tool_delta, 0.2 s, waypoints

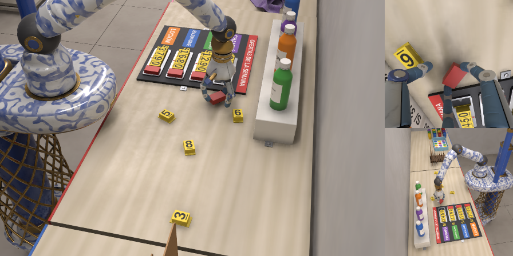R 86 911 1133, -1 100 0, -53 0 85, 60, tips 0 -44 147, 31 16 150, -32 15 150. Base. Camera 945, 0 68 73, 100 0 0

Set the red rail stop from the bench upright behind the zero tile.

R486518475500500518485t500500500i488498498m511499498 B500500500
